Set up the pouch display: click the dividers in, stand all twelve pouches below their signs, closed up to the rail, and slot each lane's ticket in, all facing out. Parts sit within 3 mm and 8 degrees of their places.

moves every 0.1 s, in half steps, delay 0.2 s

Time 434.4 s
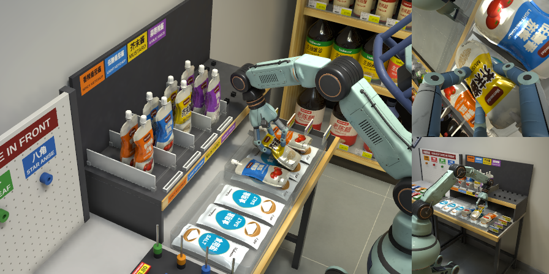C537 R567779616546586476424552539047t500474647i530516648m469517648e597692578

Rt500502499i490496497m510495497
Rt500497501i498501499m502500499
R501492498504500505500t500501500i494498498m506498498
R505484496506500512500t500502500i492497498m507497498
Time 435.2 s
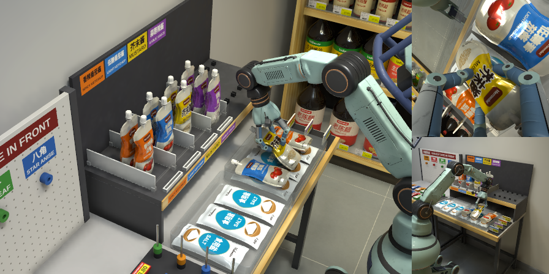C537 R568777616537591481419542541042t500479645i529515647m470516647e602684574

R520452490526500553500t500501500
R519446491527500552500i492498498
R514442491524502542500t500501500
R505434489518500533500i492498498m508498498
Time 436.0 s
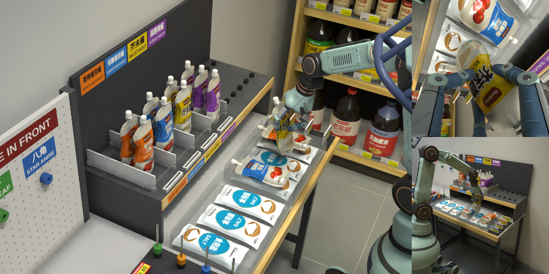C537 R571755612474595514415470544039t500481645i528513647m471514647e636657542

R425436451504500508500
R420440447504500508500
R415440444503500510500t500501500
R414440445505500511500
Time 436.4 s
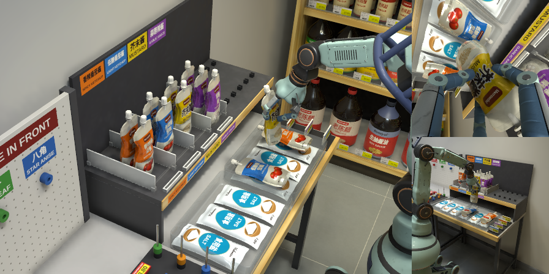C537 R559740603467593517417463543038t500481645i527513647m472514646e641656537

R414442448505500511500
R413444450505500511500
R415454464503498512500
R415462478505498514500
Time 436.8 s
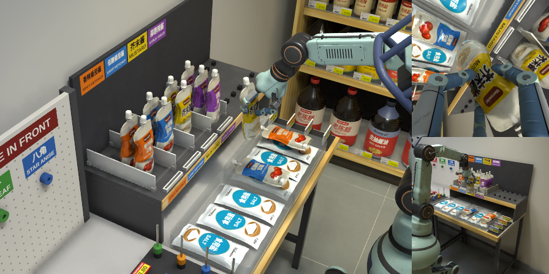C537 R540727591461590521420456542037t500481645i527513647m472514646e640656538

R415476498507500515500
R418488515508500516500
R427498526508500516500
R440502528507500515500
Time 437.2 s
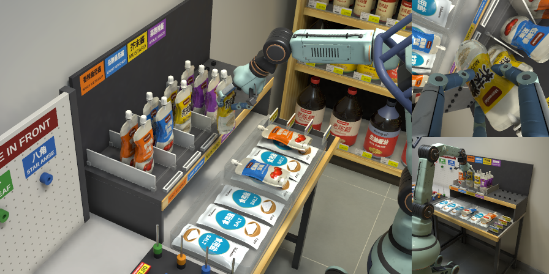C537 R522719586454585524424448540037t500481645i527513647m472514646e632658542

R462504522
R478502514504500505500
R490498507
hold
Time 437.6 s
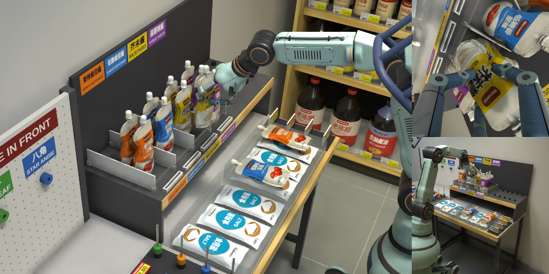C537 R509719591447580528429440538037t500481645i527513647m472514646e623662545

hold
hold
hold
hold
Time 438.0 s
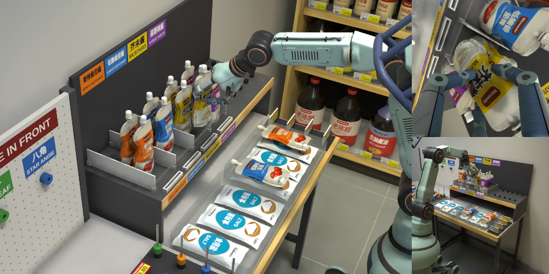C537 R507719592446579529430439537037t500481645i527513647m472513646e622662545

hold
hold
hold
hold
hold
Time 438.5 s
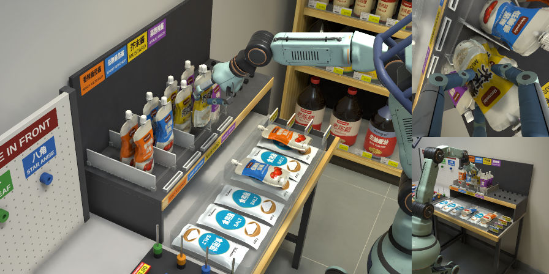C537 R507719592446579529430439537037t500481645i527513647m472513646e622662545

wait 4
R497502500500496500500
R494506501500494500500
R492510504500490500500
R491514506500488500500
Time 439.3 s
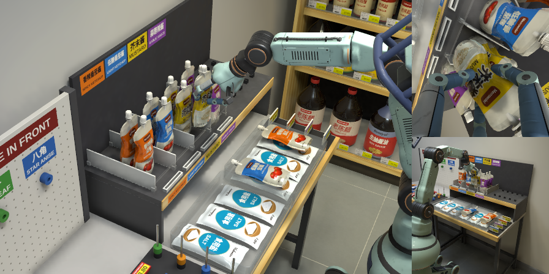C537 R507719592446579528430439536037t500481645i527513647m472513646e622662545

R490514507502488501500
R491514506500488503500
R492510504499490502500t500501500
R495506504500492500500
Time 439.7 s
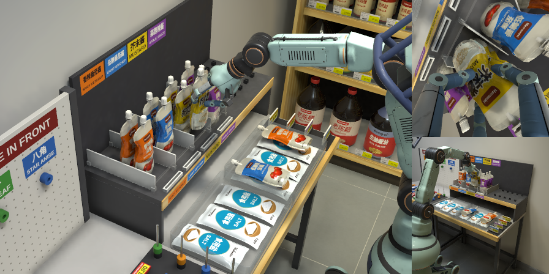C537 R505722593443579524427439530037t500481645i527512647m472513646e620663546

Ri492499498
hold
R501498498
Ri493499498m506499499
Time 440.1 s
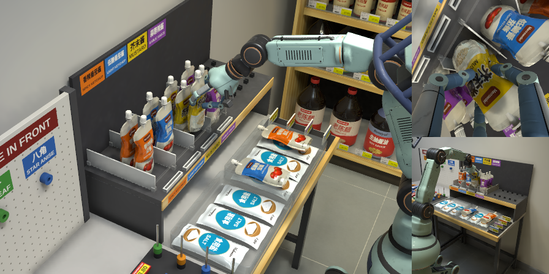C537 R503724593442579520426438526037t500481645i527512647m472513646e619664548

Ri494499499
Rt500500501i494500499m505500499
Ri495500499
Rm505500499
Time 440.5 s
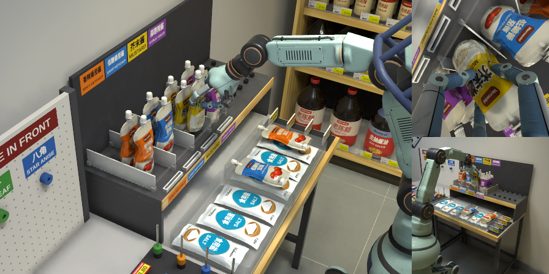C537 R503724593442579520426438526037t500481646i527512647m472513647e619664547

hold
hold
hold
Rt500499500i495500499m505500499
hold
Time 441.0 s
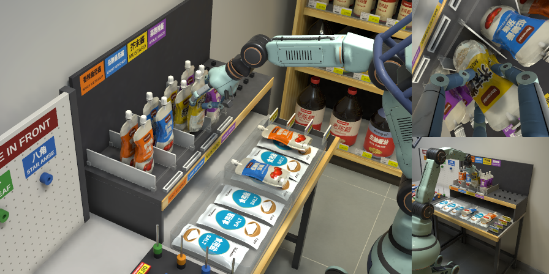C537 R503724593442579520426438526038t500481646i528513647m472514647e619664547

Rm504500499
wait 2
R502502501500498500500
R502508501500494500500
R504520501500492500500
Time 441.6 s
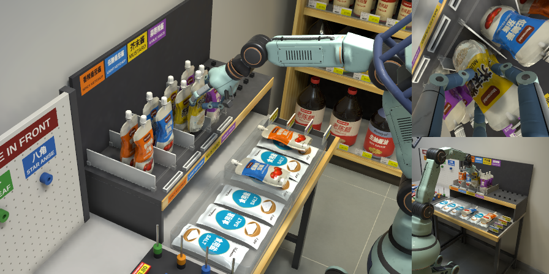C537 R503724593442579520426438526039t500480646i528513648m471514647e619664547

R504530501500492500500i495501499
R502536501
R500538500
R500532500
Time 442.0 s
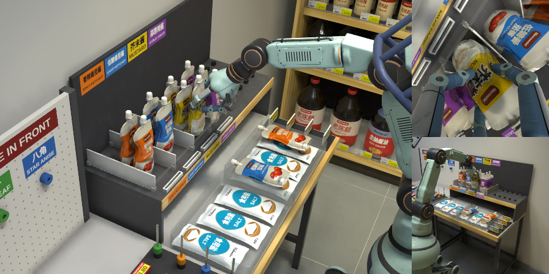C537 R504729593441579517424439522039t500480646i528513648m471514647e618664548

R501524498
R503514500
R502508501
R500504500
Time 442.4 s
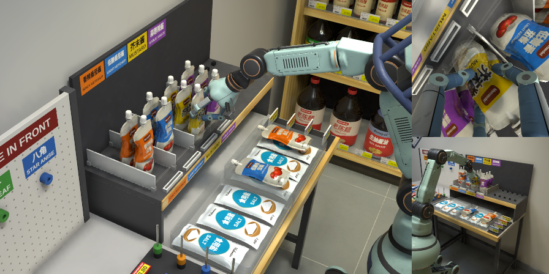C537 R504736593441579517424439522040t500480646i529513648m471514647e617665549

hold
hold
hold
hold
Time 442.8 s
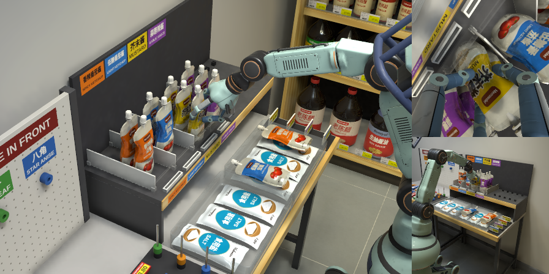C537 R504737593441579517424438522040t500481646i528514648m471515647e617665549

hold
hold
hold
hold
hold
hold
R500500500
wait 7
R500502500500504500500
R501504498500508500500t500497501i496500499m504500500
R501504498500508500500t500491501i498501499m502501500
R501502498500508500500t500489501i499501499
R501502498500510500500t500485500i503503499m498502499
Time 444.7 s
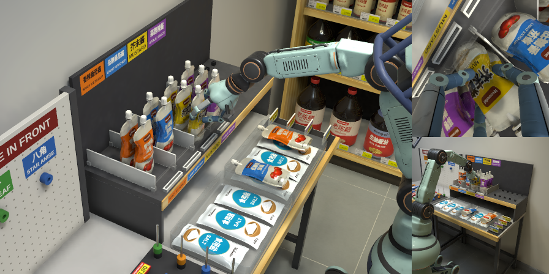C537 R504737593441579519425438524040t500481646i528514648m471515647e617665549

R500502497500510500500i502503499m498502499
Rt500495500i501503499
R500502500t500499500i500502499
Ri499501499
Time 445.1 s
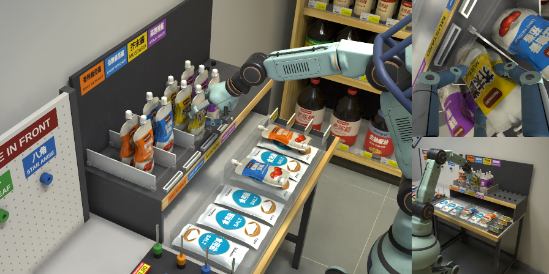C537 R504738593443579523427438529056t500465647i532517647m468519647e617665548

Rm502499499
hold
Ri498500500m502498500
Rm502498500
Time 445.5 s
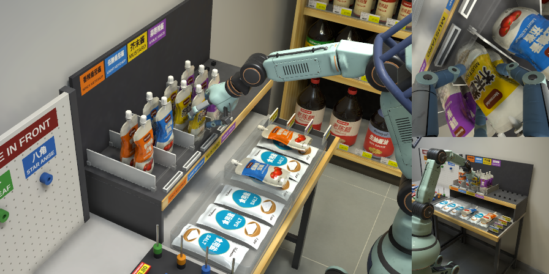C537 R504738593443579523427438530058t500464647i533519646m468519646e617665548

Rm503498500
Ri498500500m503498500
Rm503498500
Ri497500500
hold
Rm503498499
Ri498499500
hold
Rm502498500
hold
Ri497500500
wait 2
R500496500
R500492500
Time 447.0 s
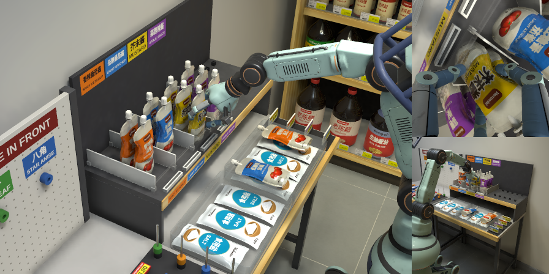C537 R504738593443579523427438530056t500464647i531518647m468518647e617665548

R500490500500502500500i498499499
R499488502500506500500m503499499
R499484502500508500500
R497484500500508500500
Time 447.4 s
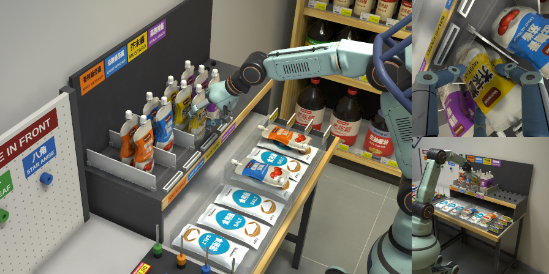C537 R504736593443579524427439530055t500464647i531517647m468516647e617665548

R498488499500508500500i498501500m503501500
R498494499500508500500
Rm503502500
R500496500500504500500i497502499
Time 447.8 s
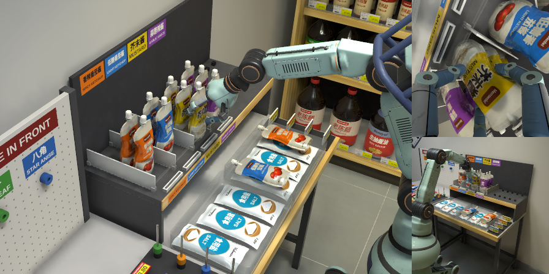C537 R504734594445579527429439535055t500464647i532517647m469516647e617665547

hold
hold
Ri497501499m502501499
hold
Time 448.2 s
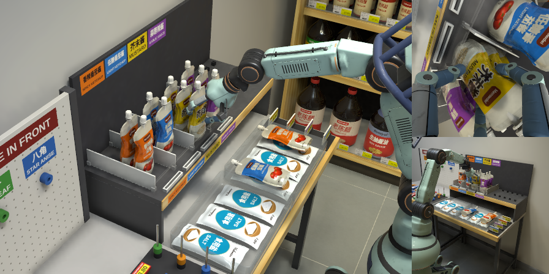C537 R504734594446579528430439537056t500464647i532518647m469517647e617665547

Rm502502499
hold
Ri497501500
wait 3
Rm502500500
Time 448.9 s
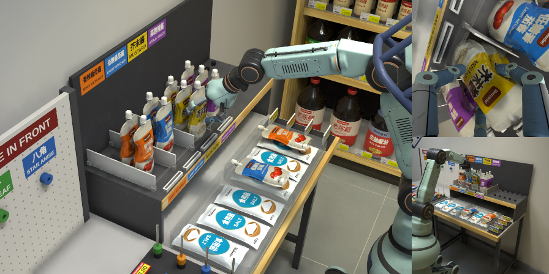C537 R504734594446579528430439537056t500464647i531518647m469519646e617665547

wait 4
R498502499
R497506498
R495510496
R496512495
R498510496
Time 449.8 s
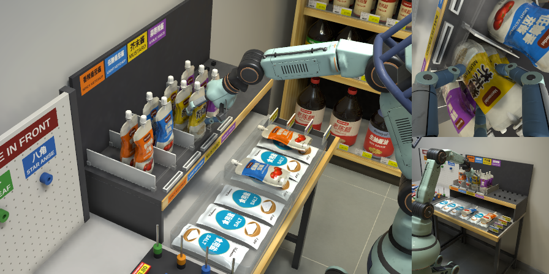C537 R503735593446579528430439537056t500464647i531518647m469518647e616665547

R501508498i497500499
hold
Ri497500499
hold
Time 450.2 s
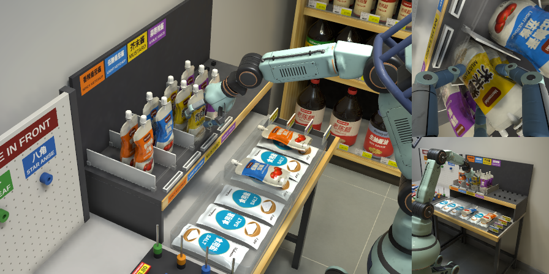C537 R503737593446579528430439537056t500464647i531518647m469518647e615665547

hold
Ri498500500
hold
Rm502499500
hold
hold
Rm503499499
Ri498499500
hold
hold
Rm502500500
Ri498500500
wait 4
R500496500
R500492500
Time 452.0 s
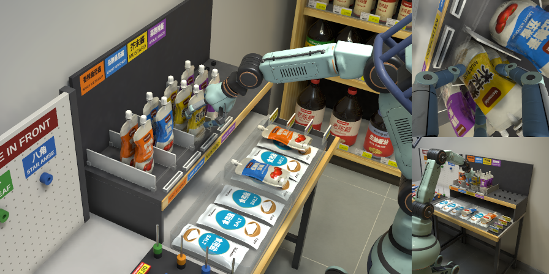C537 R503737593446579528430439537056t500464647i531518647m469518646e615665547

R500488500500498500500i498499499
R500486500500496500500
R499490502502492501500
R499496502502492501500m502501500
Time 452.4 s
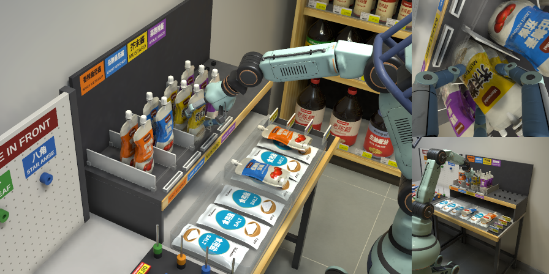C537 R503736593446579528430439536055t500464647i531517647m469517647e616665547

R500504503500494500500
R502508501500496500500i498501500
R502510501500496500500
R500508500
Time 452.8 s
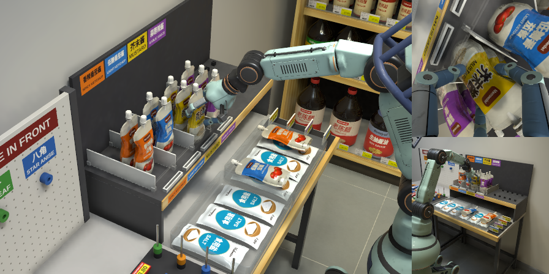C537 R502736593444579525428439532056t500464647i531517646m469518647e616665548

Ri498501500
hold
hold
Ri498501499m502500499
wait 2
Ri498500500
hold
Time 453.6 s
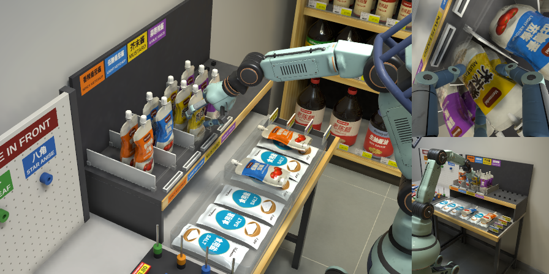C537 R502737593444579524428439531056t500464647i531518647m469518646e616665548

hold
hold
Ri498499500
hold
hold
Rm502499500
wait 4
R500496500
R500492500
R498488499
R497490498
R498496496
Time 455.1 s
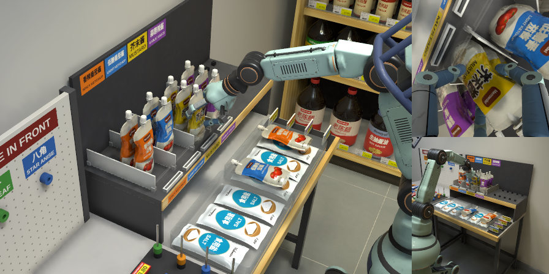C537 R502736593444579524427439531056t500464647i531518647m469517647e616665548

R500504497
R498508499
R500506500m502501501
R500504500
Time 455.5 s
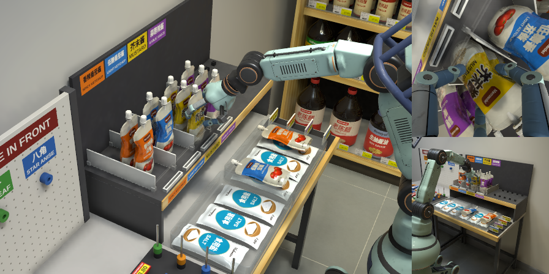C537 R502736593444579524427439531056t500464647i531517647m469517647e615665548

Rm503501500
R500502500500498500500
hold
Rm502500499
